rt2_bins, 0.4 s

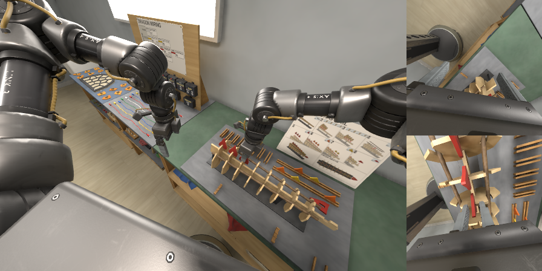R 512 -34 214, 0 0 -100, 94 -34 0, 24. L 401 260 323, 0 0 -100, 99 16 0, 110. Base. Camera 125 28 729, 63 23 -74, 34 -94 0

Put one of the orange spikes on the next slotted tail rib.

0 136 114 167 128 128 128 198 128 128 128 128 128 128 0 128 128 128
